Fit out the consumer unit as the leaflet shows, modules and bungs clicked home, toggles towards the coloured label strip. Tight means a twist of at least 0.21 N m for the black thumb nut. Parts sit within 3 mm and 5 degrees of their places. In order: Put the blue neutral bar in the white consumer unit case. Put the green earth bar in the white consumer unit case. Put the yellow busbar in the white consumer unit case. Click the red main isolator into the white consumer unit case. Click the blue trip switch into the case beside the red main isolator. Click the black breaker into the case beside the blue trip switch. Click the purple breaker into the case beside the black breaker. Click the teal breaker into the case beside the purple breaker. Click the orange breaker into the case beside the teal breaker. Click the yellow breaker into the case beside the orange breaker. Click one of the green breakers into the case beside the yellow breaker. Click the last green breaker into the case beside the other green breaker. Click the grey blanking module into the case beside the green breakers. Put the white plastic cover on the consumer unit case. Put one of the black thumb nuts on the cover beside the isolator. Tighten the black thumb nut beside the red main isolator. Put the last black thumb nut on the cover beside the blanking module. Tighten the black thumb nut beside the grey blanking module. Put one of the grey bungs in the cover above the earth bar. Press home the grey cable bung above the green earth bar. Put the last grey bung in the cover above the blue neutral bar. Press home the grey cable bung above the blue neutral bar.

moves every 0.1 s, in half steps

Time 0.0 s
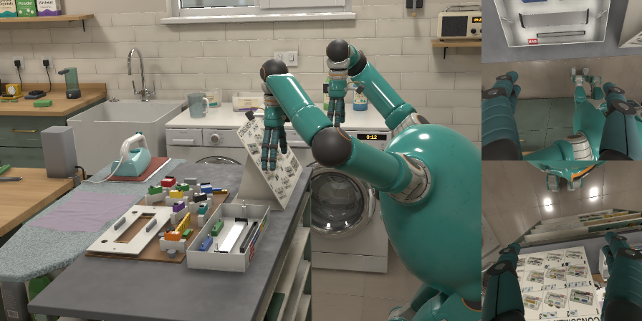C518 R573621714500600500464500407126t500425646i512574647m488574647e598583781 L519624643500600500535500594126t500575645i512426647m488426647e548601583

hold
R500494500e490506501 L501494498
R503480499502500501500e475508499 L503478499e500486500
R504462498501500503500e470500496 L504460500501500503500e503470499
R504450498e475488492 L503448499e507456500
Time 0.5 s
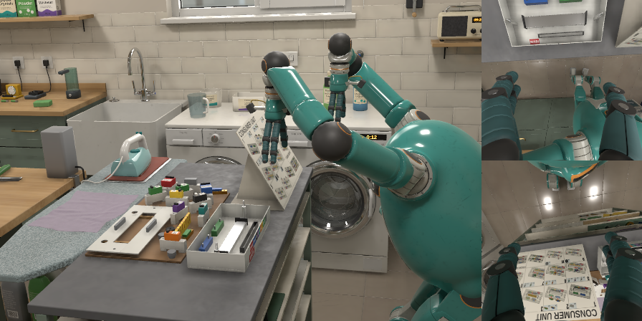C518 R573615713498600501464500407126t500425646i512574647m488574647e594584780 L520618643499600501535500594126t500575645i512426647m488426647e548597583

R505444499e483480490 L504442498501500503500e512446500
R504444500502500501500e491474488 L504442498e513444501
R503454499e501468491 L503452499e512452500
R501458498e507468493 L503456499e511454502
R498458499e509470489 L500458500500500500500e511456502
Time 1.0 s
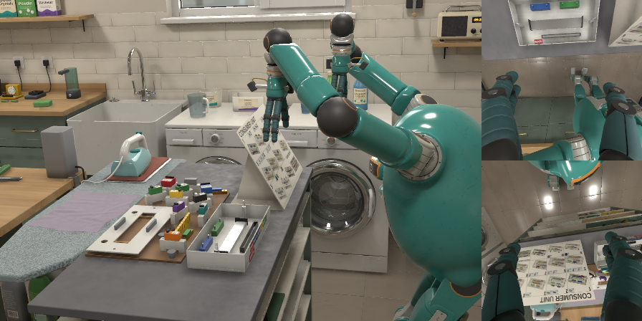C518 R574601713498600501464500407126t500425646i512574647m488574647e593576777 L521603643498600501535500594126t500575645i512426647m488426647e551583584

R497460501e511474490 L497460501e511458505
R495472501e511486490 L495474501499500497500e507468507
R491490504499500497500e512496496 L491494504e505480508
R491502504498500496500 L491506504499500497500
R493508503 L493512503
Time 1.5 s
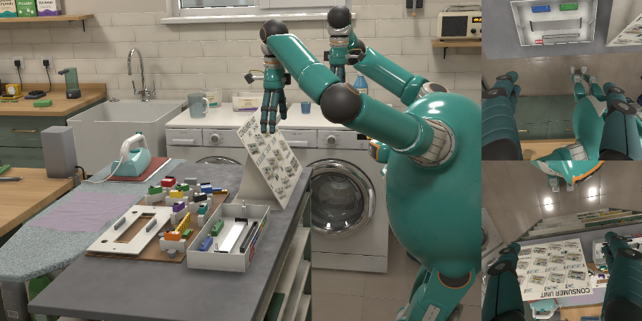C518 R573597714500600500464500407126t500425646i512574647m488574647e596573776 L519600643500600500535500594126t500575645i512426647m488426647e554575585

hold
hold
hold
B500500501
B501499506
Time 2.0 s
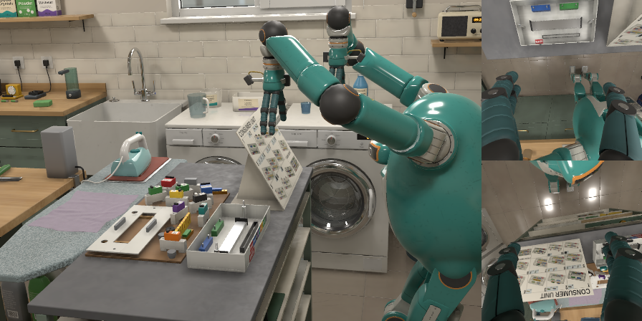C518 R573597714500600500464500407126t500425646i512574647m488574647e596573776 L519600643500600500535500594126t500575645i512426647m488426647e553576586

B502497515
B503495524
B505494532
B506493540
B507492548
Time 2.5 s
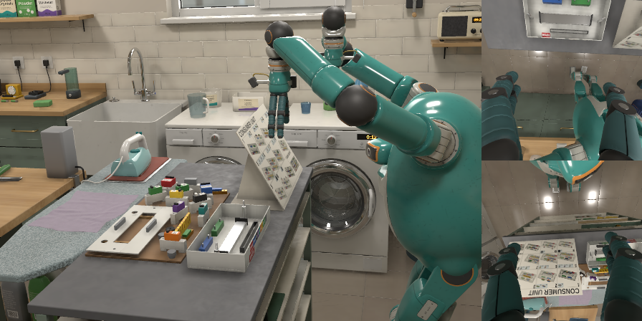C518 R568597709499600500475500403126t500425646i512574647m488574647e585573774 L523600633500600500524500597126t500575645i512426647m488426647e561576581

B508490555
B509489562
B510488567
B511487572
B512486576
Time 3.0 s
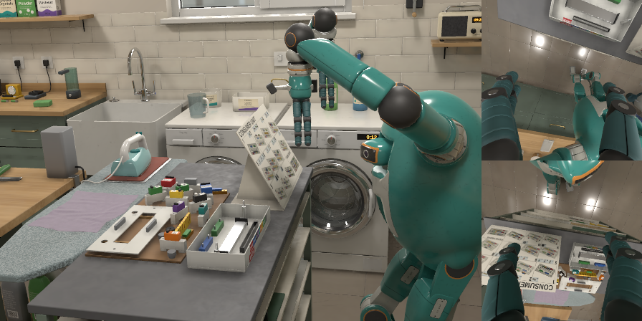C518 R559597698499600500500500400126t500425646i512574647m488574647e561573765 L534600613499600500500500600126t500575645i512426647m488426647e584576572

B512486579
B512486581
B512486582
B513486583
B513486582
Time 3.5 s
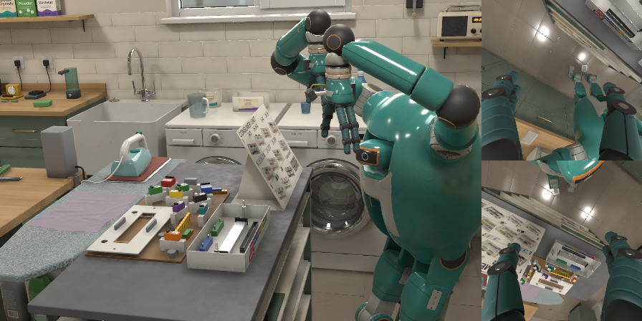C518 R553597681499600500530500405126t500425646i512574647m488574647e534573746 L555600593499600500469500595126t500575645i512426647m488426647e614576569

B512486580
B512486578
B511487575
B510488570
B510488564
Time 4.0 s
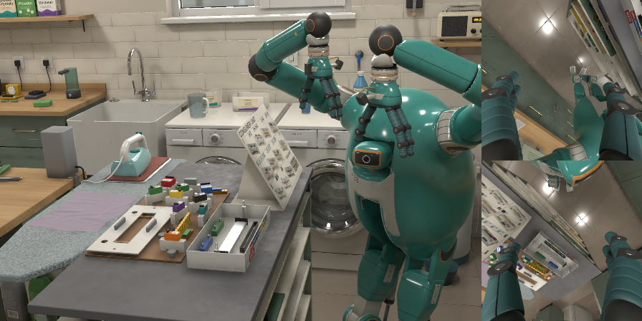C518 R552597665500600500556500417126t500425646i512574647m488574647e516573722 L578600581499600500444500583126t500575645i512426647m488426647e643576574

B509489559
B508491553
B506492545
B505493537
B504495529
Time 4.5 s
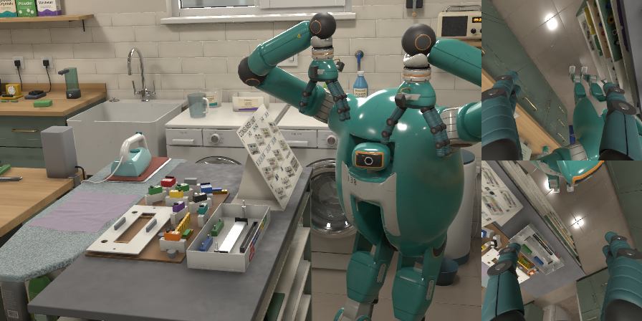C518 R553597655500600500569500428126t500425646i512574647m488574647e507573704 L594600577499600500430500572126t500575645i512426647m488426647e660576582

B503496521
B502498512
hold
hold
hold
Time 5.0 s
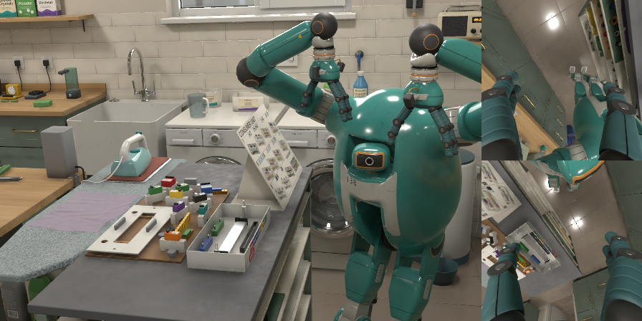C518 R554597653500600500571500430126t500425646i512574647m488574647e506573699 L597600576499600500428500570126t500575645i512426647m488426647e663576584

hold
hold
hold
hold
B498499500
B488493500
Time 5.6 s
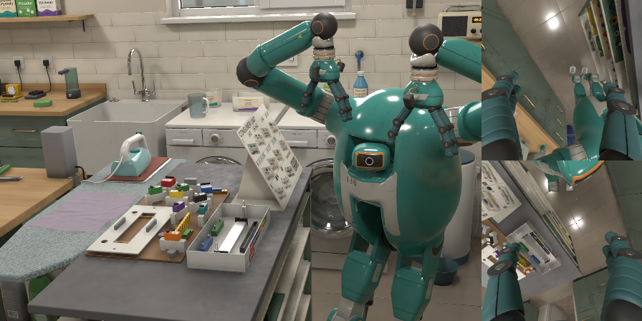C518 R554597654500600500571500430126t500425646i512574647m488574647e506573700 L597600576499600500428500570126t500575645i512426647m488426647e663576585

B475485501
B464478502
B460476502
B465479501
B477486501
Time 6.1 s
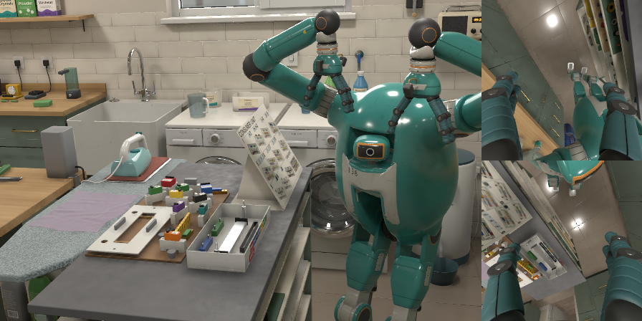C518 R559596675499600499572500430126t500425646i512574647m488574647e511573719 L602599597499600499428500569126t500575645i512426647m488426647e668576604

hold
hold
hold
hold
hold
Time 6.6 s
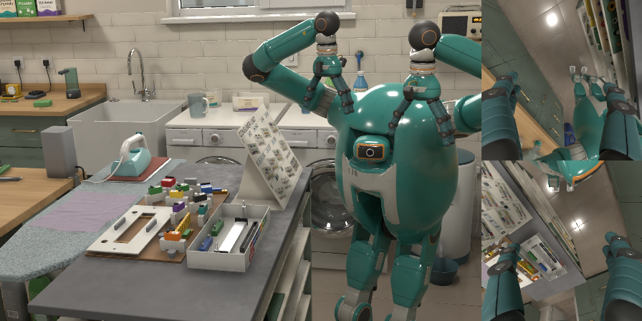C518 R559597675500600500572500430126t500425646i512574647m488574647e511573720 L603600598499600500428500569126t500575645i512426647m488426647e669576606

hold
hold
hold
hold
hold
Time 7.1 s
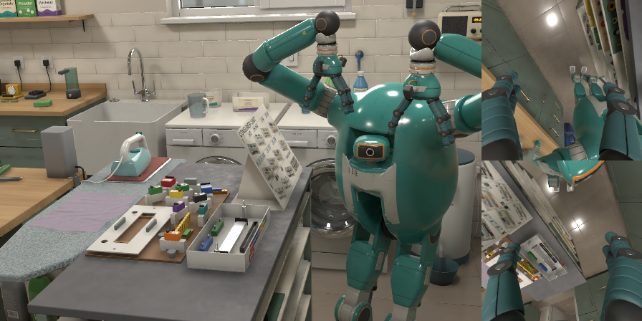C518 R559597675500600500572500430126t500425646i512574647m488574647e511573721 L603600598499600500428500569126t500575645i512426647m488426647e669576607

R488510504500504500500t500506500i500494500m500494500e492496516
R474522505500508500500t500512500i500488500m500488500e483494536
R449540511500516500500e473490563
R429554517500522500500t500510499i500490499m500490499e467490585
R409562522498530499500t500507500i500489500m500489500e466496598
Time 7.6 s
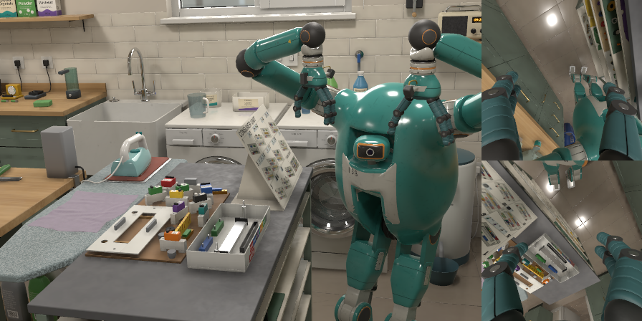C518 R549605678499600500564500423107t500437646i512561647m488561647e506571733 L603600598499600500428500569126t500575645i512426647m488426647e669576607

R398562524498536499500t500506500i500489500m500489500e465516589
R393556526500542500500t500505500i500488500m500488500e466530578 L500500500
R388554525501544498500t500506500i500489500m500489500e472534569
R387542524500546500500t500507500i500488500m500488500e477532568
R386536526500550500500t500508500i500488500m500488500e483528558
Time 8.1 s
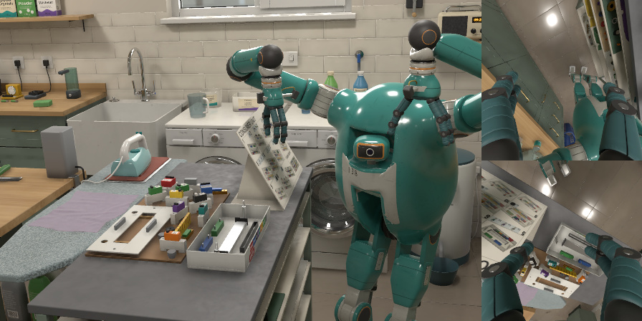C518 R516621685500600500525499403078t500448646i512543647m488543647e497578754 L603600598499600500428500569126t500575645i512426647m488426647e669576607

R383528527500552500500t500509500i500488500m500488500
R380522527502552501500t500509500i500488500m500488500
R380516527501552503500t500509500i500495500m500495500 L500498500
R379514529499554502500t500509500i500495500m500495500
R380512532500554500500t500511500i500497500m500497500
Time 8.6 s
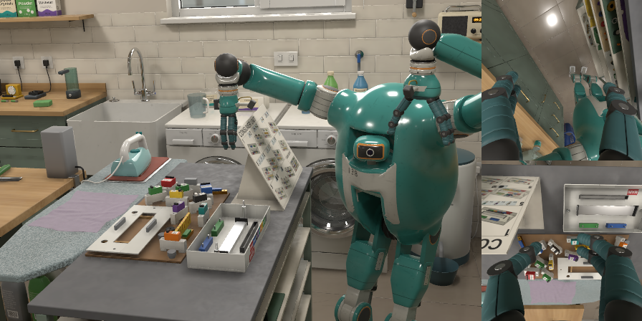C518 R484626693500600500476500403053t500461646i512531647m488531647e495584765 L603600598499600500428500569126t500575645i512426647m488426647e669576606

R385514542500556500500t500501500i500498500m500498500e498508518
R404512565501556503500t500507498i500492498m500492498e504504540
R429510590501554503500t500504500i500499500m500499500e509502562
R466508608500552500500t500508499i500495499m500495499
R501504618500550500500t500516497i500490498m500490498
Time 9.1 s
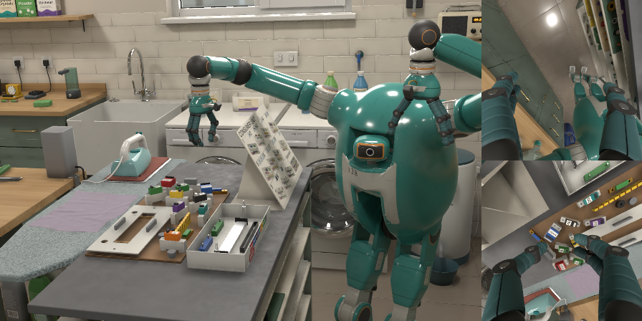C518 R465629712500600500435500424041t500469645i512526646m488526646e497586779 L603600598499600500428500569126t500575645i512426647m488426647e669576607

R523514620500550500500t500502500i500501500m500501500
R530532612500548500500t500498501i500505501m500505501
R528562592501544498500
R522590567501542498500
R512610538501538498500
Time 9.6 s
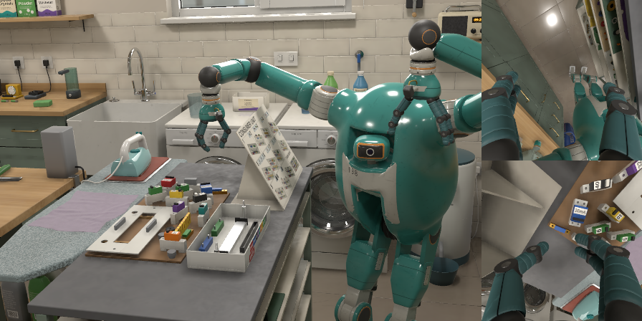C518 R472644740500600500407500462040t500471646i512528647m488528647e508589804 L603600598499600500428500569126t500575645i512426647m488426647e669576607

R504614516501534498500
R502600504500526500500
R500580500500520500500
R500554500
R500534500500504500500
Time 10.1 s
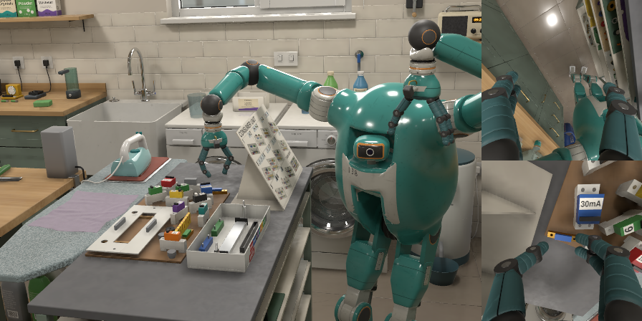C518 R472666742500600500402500480041t500471646i512529647m488529647e508592805 L603600598499600500428500569126t500575645i512426647m488426647e669576607

R501516498
hold
hold
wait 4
R497512505
R493524507
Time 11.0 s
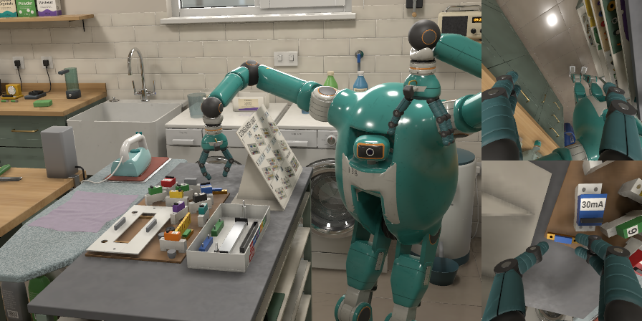C518 R472668742500600500402500480041t500471646i512529647m488529647e507592805 L603600598499600500428500569126t500575645i512426647m488426647e669576607

R493530507500498500500
R495528504
R497526505
R498526503
R499526502
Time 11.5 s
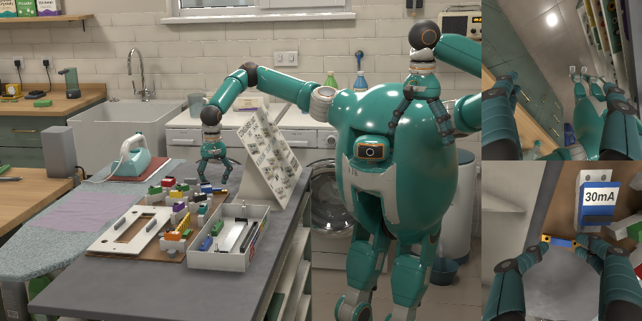C518 R471676743500600500402500479041t500471646i512529647m488529647e506593804 L603600598499600500428500569126t500575645i512426647m488426647e669576607

R500524500
R500518500i500499500
R500512500
hold
hold
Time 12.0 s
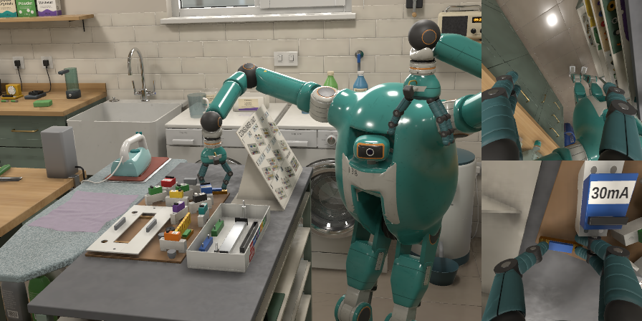C518 R471680743500600500402500479041t500471646i512528647m488529647e506594804 L603600598499600500428500569126t500575645i512426647m488426647e669576607

R500502500
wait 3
Rt500505500i500495500m500495500
R501500498
Rt500501500i500495500m500495500
Rt500501500i500499500m500499500
Rt500505498i500499499m500496498
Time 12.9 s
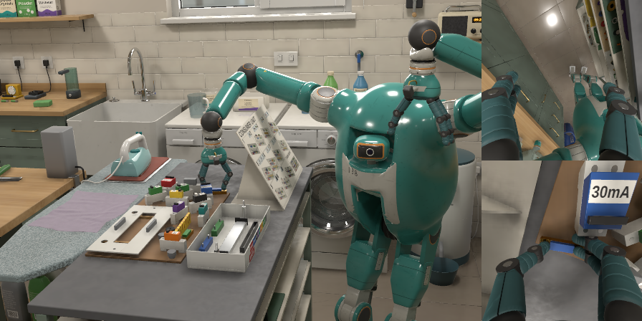C518 R471680743500600500402500479035t500473646i512524647m488526647e506594804 L603600598499600500428500569126t500575645i512426647m488426647e669576607

Rt500509497i500497499m500494498
hold
Ri500497499m500493498
R504500500499504502500t500504500i500499500m500494499
R512500500499508502500
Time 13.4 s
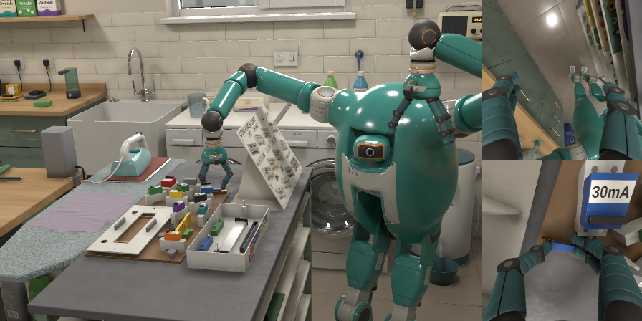C518 R471680743500600500402500480030t500477644i512521645m488526646e506594804 L603600598499600500428500569126t500575645i512426647m488426647e669576607

R519502500500514500500t500502500i500499500
R522502502501518498500t500503500m500493499
R518502502501516498500i500498500
R513504501500510500500
hold
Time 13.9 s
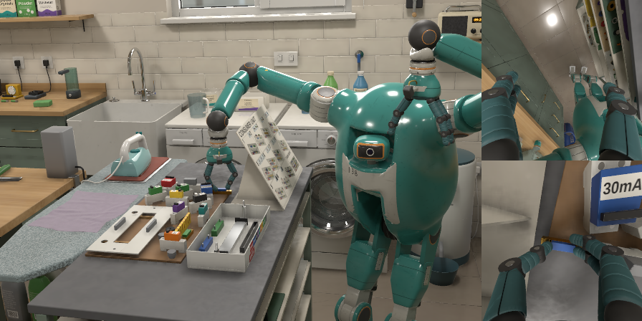C518 R476680743499600500400499492028t500477645i512519646m488526647e507593805 L603600598499600500428500569126t500575645i512426647m488426647e669576607

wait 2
R502502501t500502500m500496499
R502500501501502498500t500501500m500499500
R502498501501510498500t500498500i500502500m500502500
R500498500500518500500t500497500i500503500m500503500
R499498502t500495500i500505500m500504500
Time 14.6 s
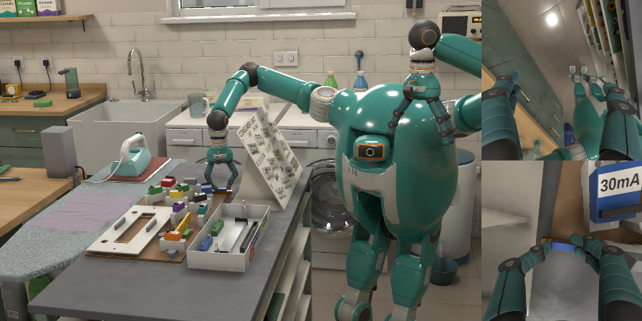C518 R476680743500600500400500500031t500476645i512520646m488528647e507593805 L603600598499600500428500569126t500575645i512426647m488426647e669576607

R499498502500504500500t500491500i500510500m500507500
Rt500484500i500518501m500515500
Rt500478500i500525501m500521500
Rt500482500m500516500
Ri500513500
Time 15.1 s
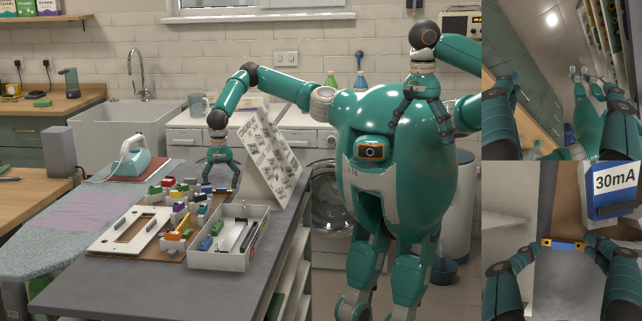C518 R476679743500600500400500501074t500454646i512544647m488547647e507593806 L603600598499600500428500569126t500575645i512426647m488426647e669576607

Rt500495500
hold
hold
R497510498500504500500t500498500i500502500m500501500
R495520497500506500500t500499500
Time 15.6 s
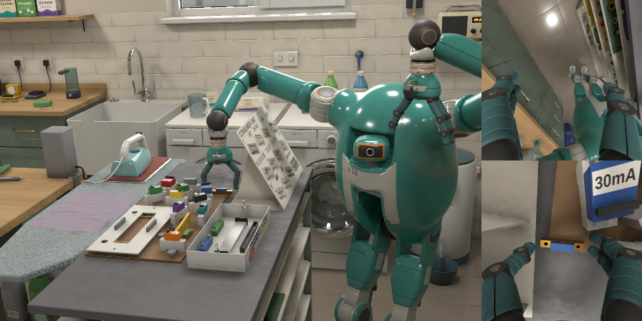C518 R476680743500600500400500502083t500449646i512549647m488550647e507594805 L603600598499600500428500569126t500575645i512426647m488426647e669576607

R497520498
R498514499500502500500
R500508500
R500504500
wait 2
Rt500505500i500497500m500497500
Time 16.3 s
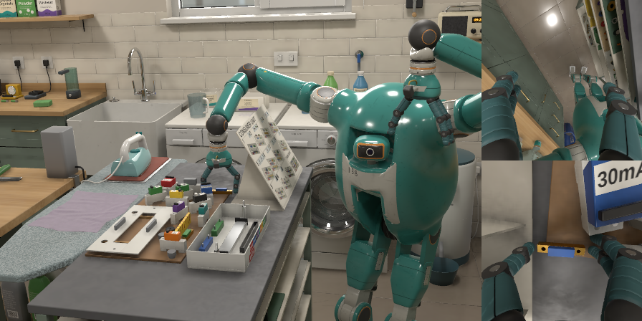C518 R475683743500600500400500504085t500449646i512551647m488550647e506594804 L603600598499600500428500569126t500575645i512426647m488426647e669576607

Rt500513500i500489500m500489500
Rt500512500i500489500
Rt500503500i500489500m500489500
Rt500497500i500501500m500498500
Rt500504499i500498499m500493499
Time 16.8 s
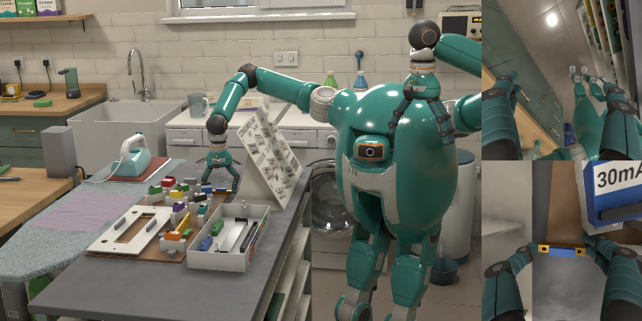C518 R475683743500600500400500504071t500454646i512540647m488544647e506594804 L603600598499600500428500569126t500575645i512426647m488426647e669576607

Rt500513499i500494499m500490499
Rt500515498i500491499m500489499
Rt500519497i500488498m500483498
Ri500490499m500480498
Rt500517498m500478498
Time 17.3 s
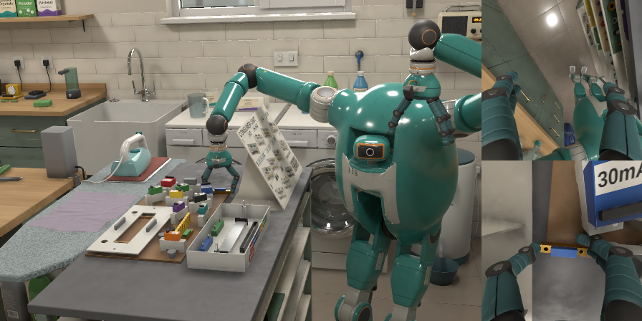C518 R475684743500600500400500504061t500459645i512528645m488546647e506594804 L603600598499600500428500569126t500575645i512426647m488426647e669576607

R500498500i500496500
R500486500
R500468500
R500440500
R500420500
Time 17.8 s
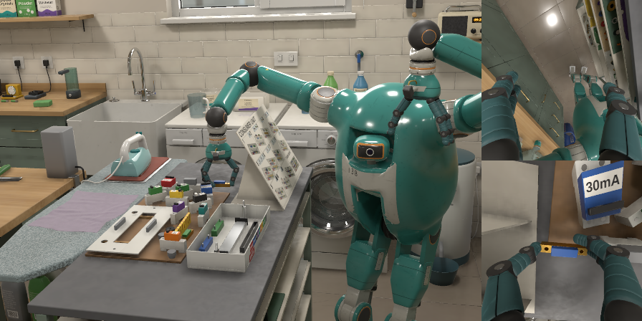C518 R475677743500600500400500504059t500460645i512525645m488547647e508593806 L603600598499600500428500569126t500575645i512426647m488426647e669576607

R500416500m500476497
R500428500
R500448500
R500468500
R500486500
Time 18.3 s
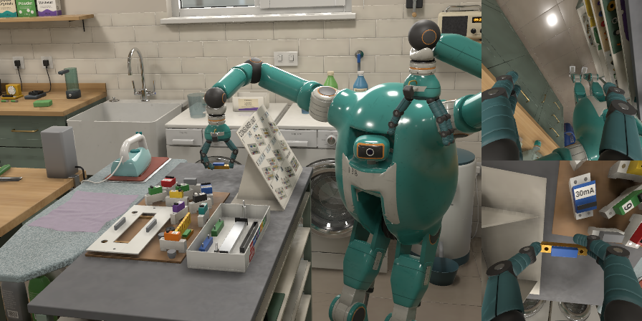C518 R475660743500600500400500505059t500460645i512525645m488547647e510590808 L603600598499600500428500569126t500575645i512426647m488426647e669576607

R500496500500498500500
hold
R500500500
B501501500
B506504500
B516509500
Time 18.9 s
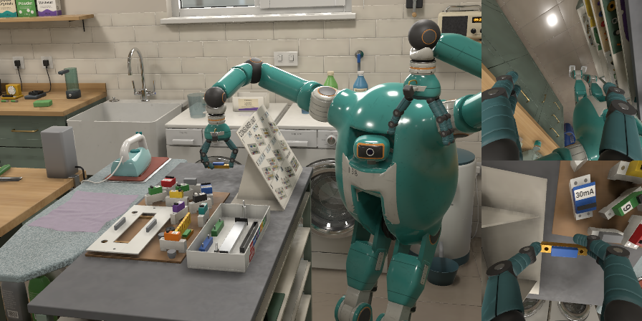C518 R475659742500600500400500504059t500460645i512525645m488547647e510590807 L603600598499600500428500569126t500575645i512426647m488426647e669576605

B528516499
B539523499
B546528499
B551531498
B553532498
